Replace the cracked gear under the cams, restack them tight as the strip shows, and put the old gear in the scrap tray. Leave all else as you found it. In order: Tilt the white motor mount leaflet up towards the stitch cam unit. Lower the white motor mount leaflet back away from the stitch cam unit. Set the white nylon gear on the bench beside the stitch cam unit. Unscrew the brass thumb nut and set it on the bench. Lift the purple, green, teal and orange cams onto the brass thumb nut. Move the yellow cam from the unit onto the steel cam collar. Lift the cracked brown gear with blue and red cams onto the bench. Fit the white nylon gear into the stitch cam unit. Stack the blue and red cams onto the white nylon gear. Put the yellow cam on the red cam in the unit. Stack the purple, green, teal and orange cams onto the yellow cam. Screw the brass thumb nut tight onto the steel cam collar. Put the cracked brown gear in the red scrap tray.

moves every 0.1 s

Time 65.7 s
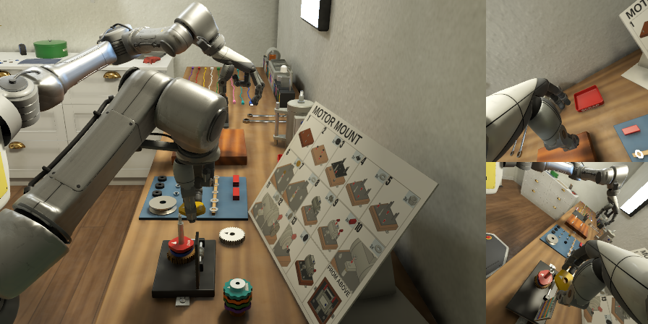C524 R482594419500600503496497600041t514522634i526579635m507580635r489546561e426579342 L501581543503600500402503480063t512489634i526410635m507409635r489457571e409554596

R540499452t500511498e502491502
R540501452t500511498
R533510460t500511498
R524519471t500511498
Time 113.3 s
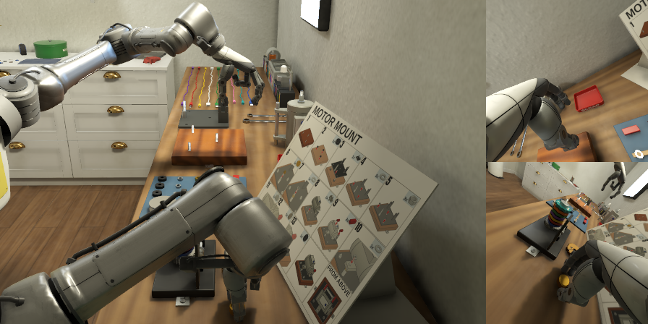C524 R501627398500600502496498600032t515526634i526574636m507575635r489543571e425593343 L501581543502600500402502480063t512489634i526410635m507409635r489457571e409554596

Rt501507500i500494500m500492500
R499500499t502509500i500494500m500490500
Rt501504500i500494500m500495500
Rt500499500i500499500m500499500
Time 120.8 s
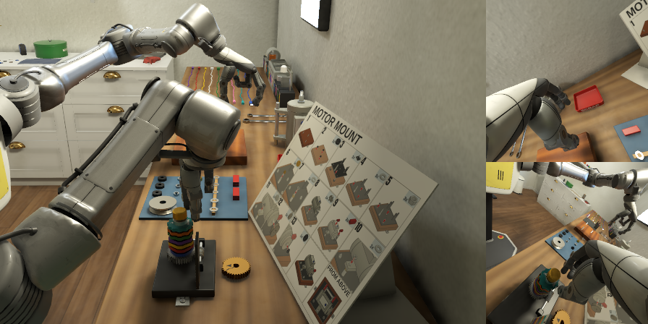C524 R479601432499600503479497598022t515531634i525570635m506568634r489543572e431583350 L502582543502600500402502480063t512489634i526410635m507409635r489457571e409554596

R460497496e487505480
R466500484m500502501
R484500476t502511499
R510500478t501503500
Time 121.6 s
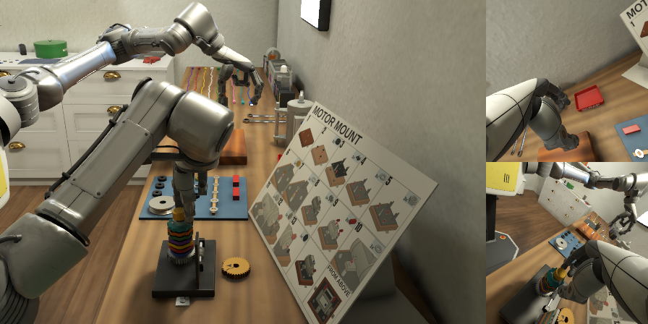C524 R478600428499600503479497598030t515531634i529580637m507574636r489543572e430584348 L501581544503600500402503479063t512489634i526410635m507409635r489457571e409554596

R491499518i498492498m500498499
R470497510i499498500
R460498496i500501500m500502501
R466500484
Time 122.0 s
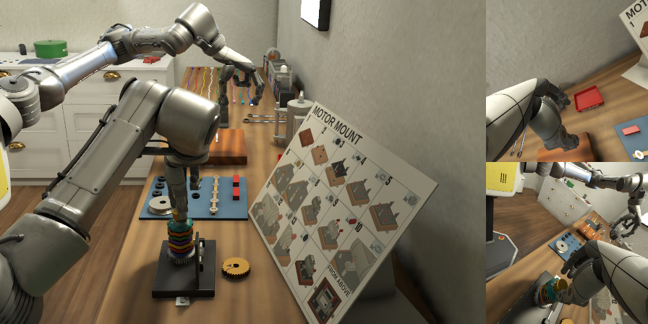C524 R471601432500600502479498598032t514522635i525570635m507570635r489543572e428585345 L501581543502600500402502480063t512489634i526410635m507409635r489457571e409554596

R485500476t502511498e486499480
R510501478t501503499e496497494
R531500489t500501500
R537500504
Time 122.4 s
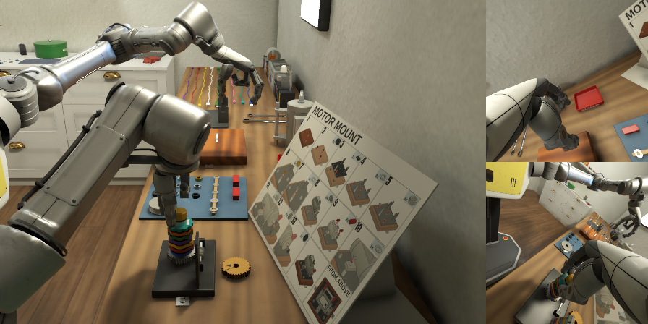C524 R472600425500600503478497598030t515531634i525571635m509583638r489543572e426584342 L500581543503600500402503479063t512489634i526410635m507409635r489457571e409554596

R533501515m498486497
R515500518i497489499m500490497
R490499518i499492499m500498499
R470497510i500498500m500501500
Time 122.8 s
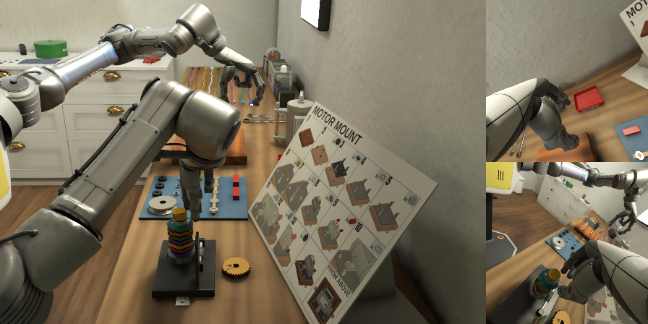C524 R479601432499600503479497598022t515531634i525570635m507569634r489543572e431583350 L502582543502600500402502480063t512489634i526410635m507409635r489457571e409554596

R461498496i500501500
R467500484
R485500476t502511498i500501500
R509501478t501503499
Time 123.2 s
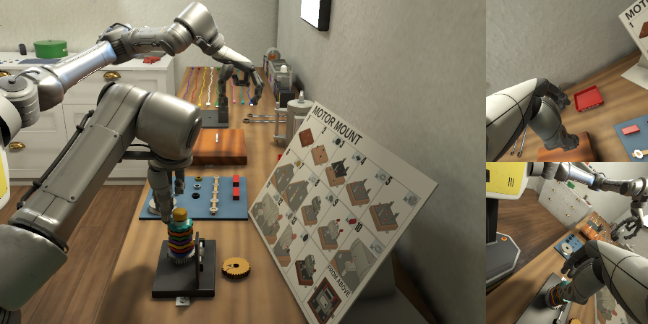C524 R467601427501600503479498598024t515531634i525571635m507570635r489543572e425585341 L501581543503600500402503480063t512489634i526410635m507409635r489457571e409554596

R530500489
R537500504t500499500
R533501515t500499501m498486497
R516501518i497490499m499488497
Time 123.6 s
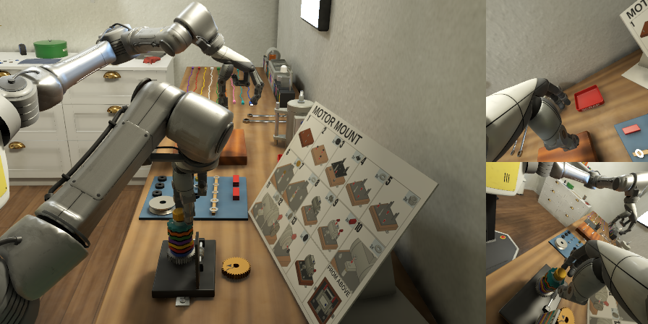C524 R479601429499600503479497598027t515531634i527577636m507572635r489543572e430584348 L501581544503600500402502479063t512489634i526410635m507409635r489457571e409554596

R491499518i498492499m500498500e504496506
R470497510i500498500m500501500e494500490
R460497496i500501500
R466500484
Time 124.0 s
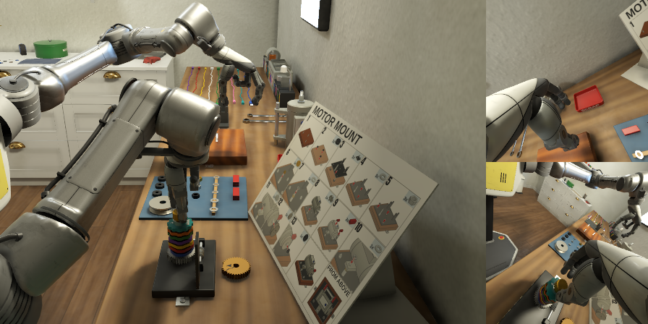C524 R471601432500600502479498598032t514522636i525570636m507570635r489543572e428584345 L501581543502600500402502480063t512489634i526410635m507409635r489457571e409554596

R485500476t502511498
R510500479t501503499
R531501489
R529500502t500499500
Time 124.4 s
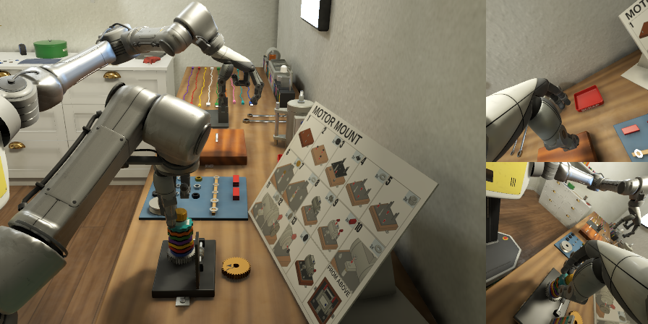C524 R472601425500600503479497598029t515531634i525571636m509583638r489543572e426585342 L500581543503600500402503479063t512489634i526410635m507409635r489457571e409554596

R509501511m497486497
R496501510i498492498m499486496
R493499505i499493498m499492498
R496498501i499495499m500497499
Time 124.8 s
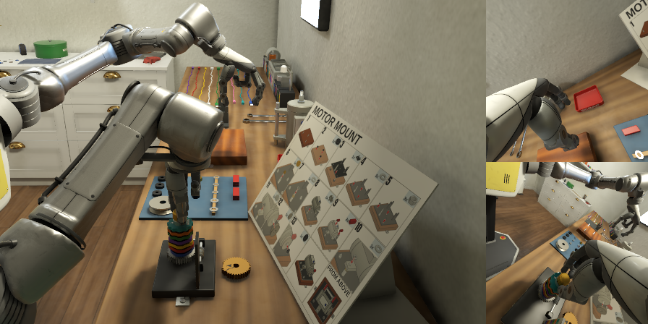C524 R474601429500600503479497598023t515531634i526571635m506569635r489543572e428585345 L501581543502600500402502480063t512489634i526410635m507409635r489457571e409554596

Rm500499500
Ri500498500
R503499500i500499500m501500500
R512499501
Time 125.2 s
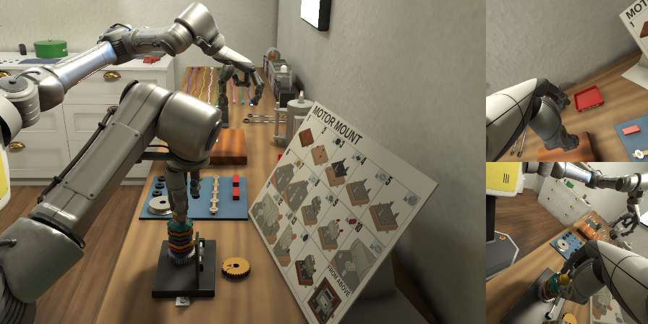C524 R475601429500600503479497598022t515531634i526569635m506569635r489543572e428584346 L501581543502600500402502480063t512489634i526410635m507409635r489457571e409554596

R512499506m501501500
R500499513i500498499m500502500
R483499509
R467499496i500502500
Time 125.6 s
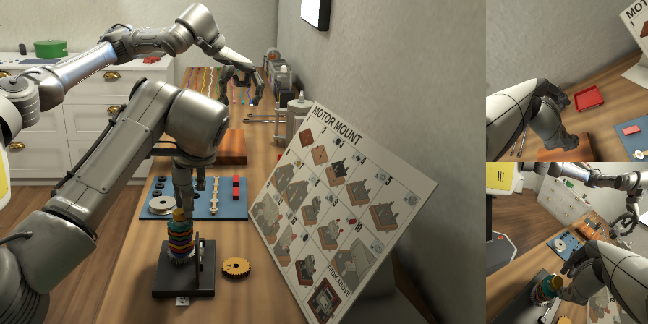C524 R476601433500600502479498598029t514524635i526569635m507570635r489543572e430584348 L501582543502600500402502480063t512489634i526410635m507409635r489457571e409554596

R467500483t501507499
R483500476t502512499
R508501479t501504500
R531501489t500501500
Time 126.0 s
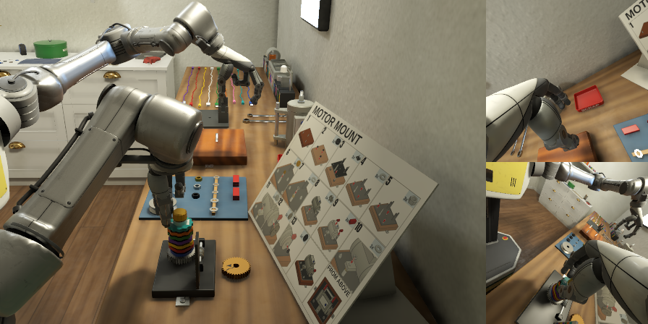C524 R469601425500600503479497598023t516532634i525571635m508573635r489543572e425586341 L501581543503600500402503479063t512489634i526410635m507409635r489457571e409554596

R537500504t500499500e516492522
R532500515m497486497
R515500518t500499500i497489499m499490498
R490499518i499492499m500498500
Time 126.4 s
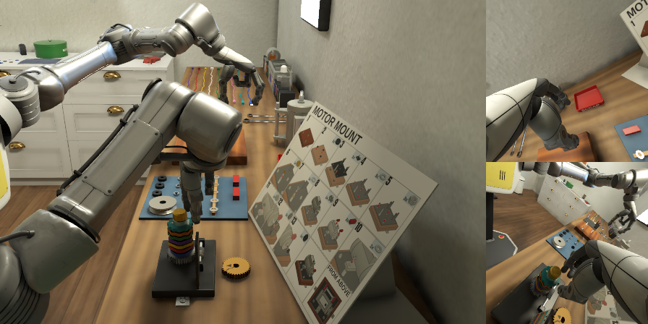C524 R481601430499600503479497598024t515531634i526573635m507571635r489543572e431583350 L501582543502600500402502479063t512489634i526410635m507409635r489457571e409554596

R470497510i500498500m500501500
R460498495i500501500
R466500483
R485500476t502511498
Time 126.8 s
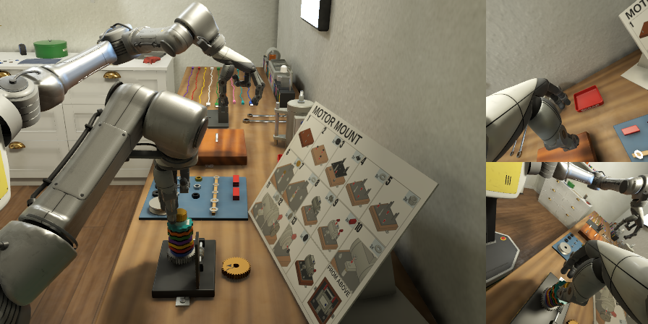C524 R468601430501600502479498598026t515528635i525570635m507571635r489543572e426585342 L501581543503600500402502480063t512489634i526410635m507409635r489457571e409554596

R509500479t501503499
R531500489
R537500504t500499501
R533501515m497485497
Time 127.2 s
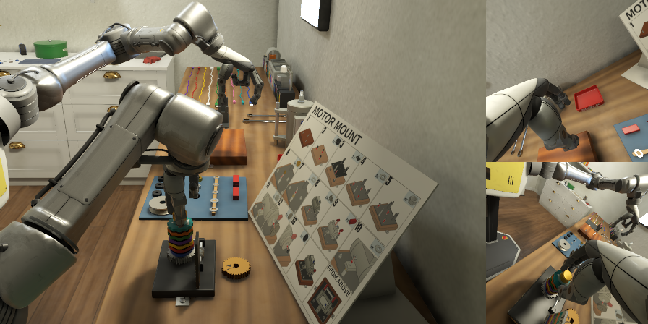C524 R474601426499600503478497598032t515531634i527576636m508584638r489543572e428585345 L500581543503600500402503479063t512489634i526410635m507409635r489457571e409554596

R516501519i497490498m499488497
R490499518i499492499m500498500
R470497509i500498500
R460498495m500503501e486503478
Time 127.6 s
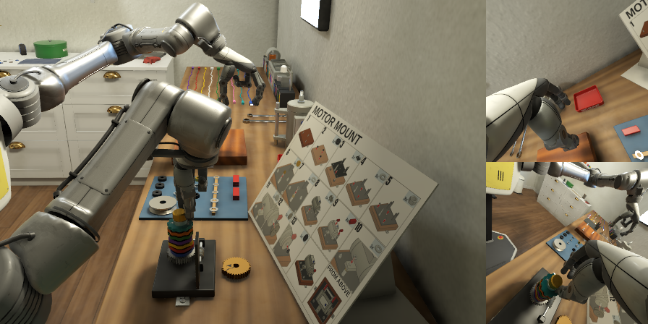C524 R476601433500600502480498598027t514526635i526569635m507569635r489543572e430585348 L501581543502600500402502480063t512489634i526410635m507409635r489457571e409554596

R466500484t501505499i500501500
R485500477t502510498m500501500
R510500479t501503499
R531500489
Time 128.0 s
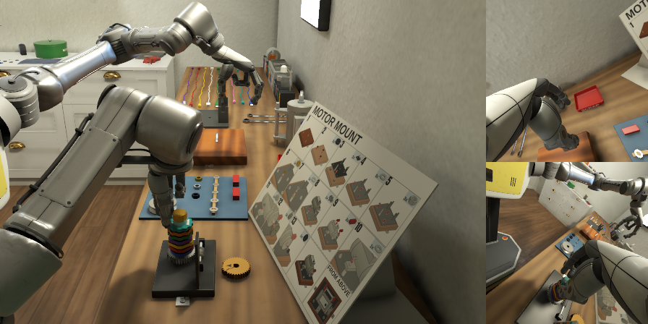C524 R469601425500600503479497598024t515531634i526570635m507574636r489543572e424585341 L501581543503600500402503479063t512489634i526410635m507409635r489457571e409554596

R536500503t500499500
R530501514m498485496
R514501517i496490498m499488496
R492499515i498490498m500498499
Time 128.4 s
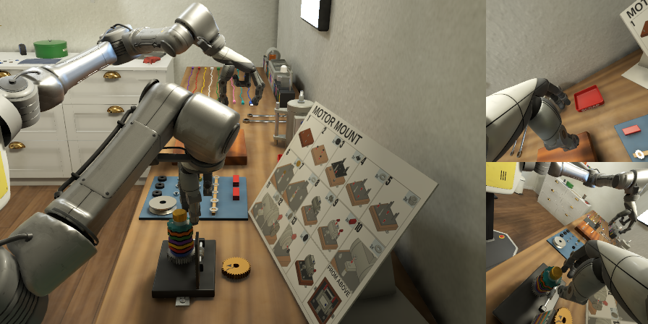C524 R480602430499600503479497598023t515531634i526572636m507569634r489543572e430584349 L502582543502600500402502480063t512489634i526410635m507409635r489457571e409554596

R474498507i500498500m500501501
R464498495i500501500
R470499487
R486499482t501507499i500501500m500501500
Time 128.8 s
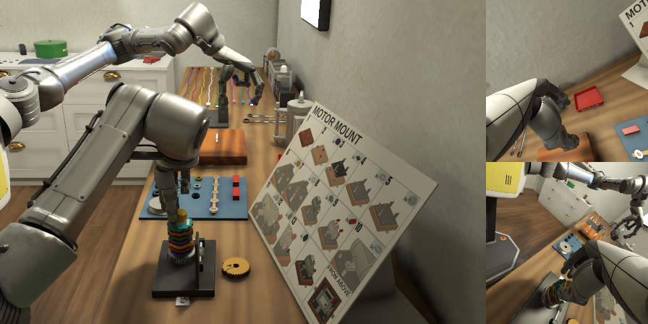C524 R470601430500600502479498598026t515528634i525570635m507570635r489543572e426586343 L501581543502600500402502480063t512489634i526410635m507409635r489457571e409554596

R508500485t500502500
R527500493
R526500502e511494515
R508500508m498489497
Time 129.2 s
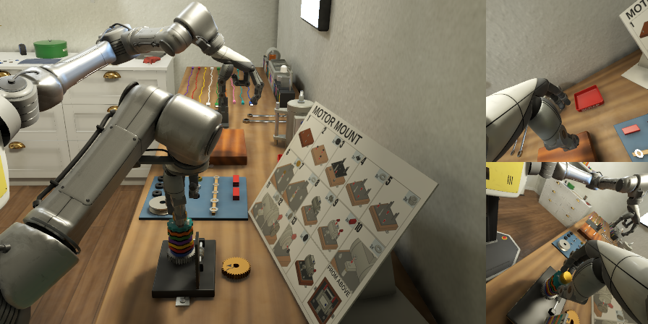C524 R475601427499600503478497598029t515531634i527575636m507578637r489543572e427585345 L501581543503600500402503479063t512489634i526410635m507409635r489457571e409554596

R496500508i498495499m499490497
Ri498495499m500493498
hold
Ri500499500
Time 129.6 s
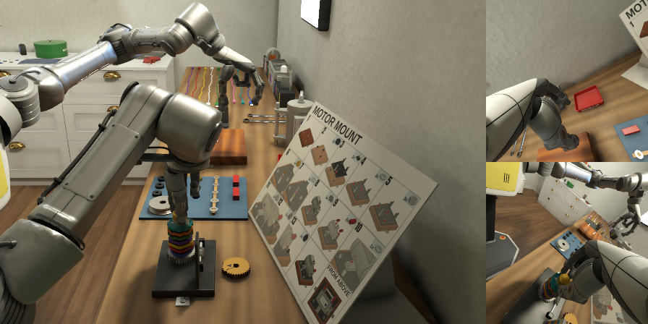C524 R474602429500600503479497598023t515531634i525571635m506569635r489543572e428585345 L501581543502600500402502480063t512489634i526410635m507409635r489457571e409554596

Rm500498500
Rt500503500i500497500m500501500
R498500499t501505500i500495500
Ri500498500m500501500
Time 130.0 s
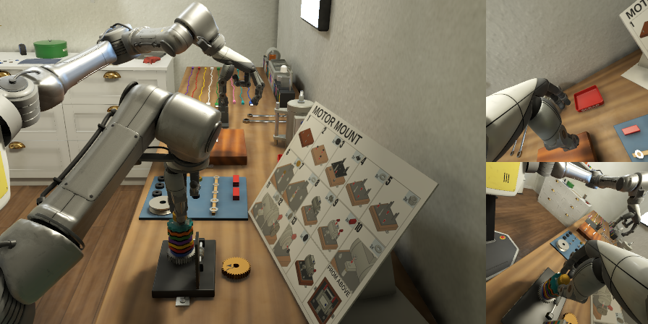C524 R474602429500600503479497598021t516532634i525569636m507570635r489543572e428585345 L501581543502600500402502480063t512489634i526410635m507409635r489457571e409554596

Rt501507498i500497499m500497499
Rt502522492i498490496m500489496r500500497
Rt504536484i497482493m499482492
R499499500500508500500t505539481i497480492m499481491r500500497
R499499500500522500500t505539481r500500497
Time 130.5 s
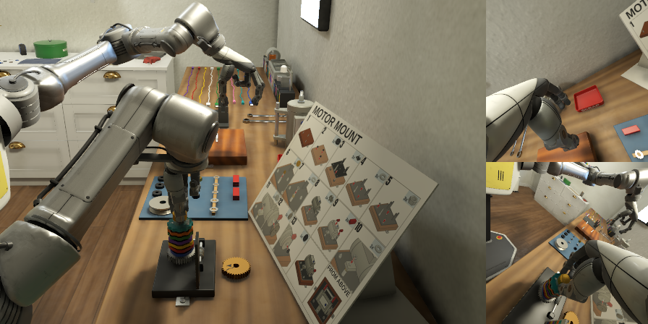C524 R474602429500600502483498599016t516535634i526567635m506567634r489543569e427585344 L501581543502600500402502480063t512489634i526410635m507409635r489457571e409554596

R499499499500533500500t505539481r500500497
R498499499500537500500t505538481r500500497
R498499500501537500500t504538481r500500497
R499499500501537499500t504538481r500501497
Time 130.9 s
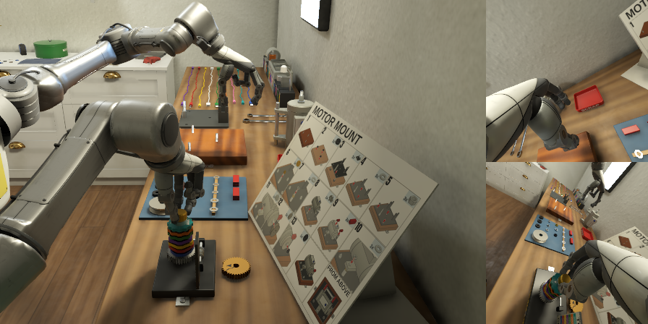C524 R473602429501600502540498592015t516536634i527565634m506568634r489544564e421584336 L501581543503600500402502480063t512489634i526410635m507409635r489457571e409554596

R500499499500537499500t504538481i496483493m500481491r500501497
R501499499500537500500t504538481r500501497
R501499499500529500500t504538482r500501498
R501499499500515499500t504538482
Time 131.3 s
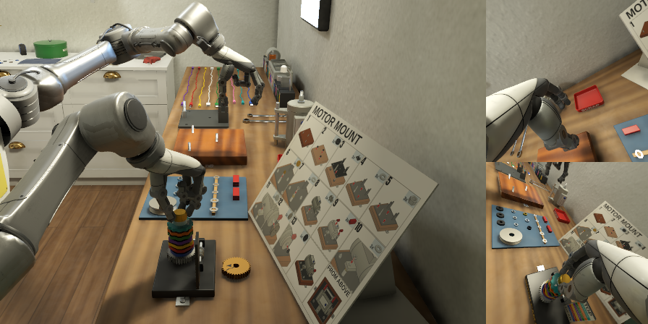C524 R473602430502600502575497566016t516535634i527565634m509569635r489545561e420582335 L501581543502600500402502480063t512489634i526410635m507409635r489457571e409554596

Rt505538482i496484494r500502499
R501499498t504537482i496486494m497481491
R501499497500501500500t504536483i496486495
Rt504535483i496487495
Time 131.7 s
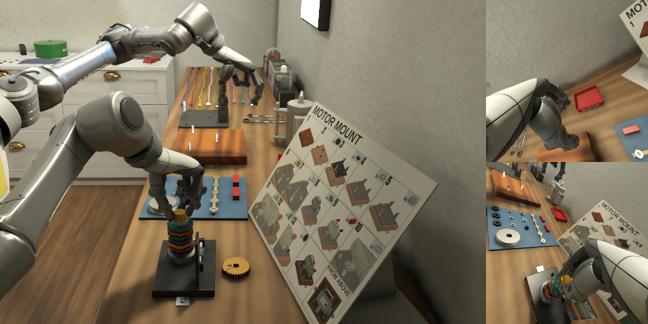C524 R473602430502600502576497564016t516535634i526564634m508569635r489547560e420583335 L501581543502600500402502480063t512489634i526410635m507409635r489457571e409554596

R502499497t502519494i498493498m499490497 Lt499503500i500497500m500497500
Rt500499500i501500500m501500500 L499497498t499506500i500493500m500493500
R502498497 Lt498510500i500490500m500490500
Ri500501500m500501500
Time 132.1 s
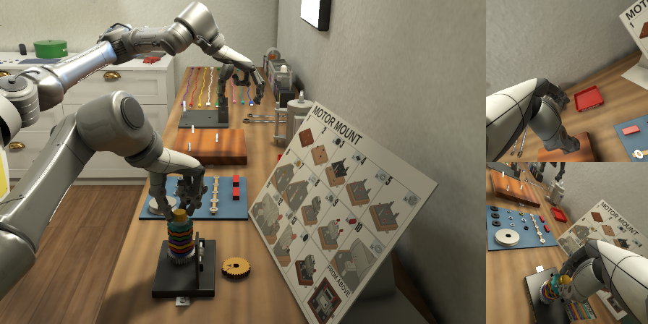C524 R473602430502600502577497564020t516532634i527566635m509570635r489547560e420582335 L501581543502600500402502480075t511494634i526403635m507403636r489457571e409554596

Rt500501500 L499500495500501500500
Rt500501499i500501499m500501499 L498501487500504500500t500501500
Rt500497499i500504499m500505499r500499501 L498502474500508500500
Rt499492499i500510500m499508500r500498505 L499503461500512500500
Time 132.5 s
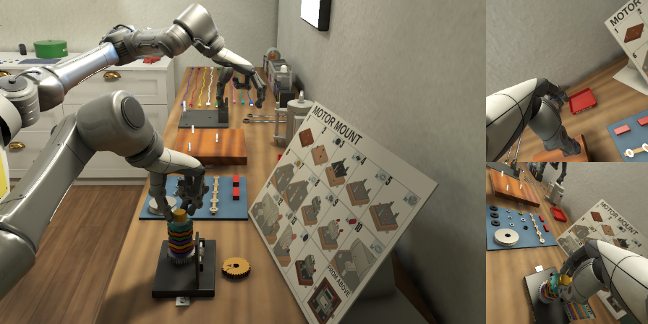C524 R474602429502600502577497564025t515530634i527569634m509573634r489546561e420582335 L501582535502600500401502488083t511499634i526399635m507399635r489457571e412554595

Rt498487500i499515501m499511501r500499506 L499505449500516500500
Rt498488500i499514501m499511501r500499506 L498506440500519500500
R498495499t499493500i499507500m499507500r500499506 L498506436500520500500
R498487499i499502500m499503500 L498506434500521500500
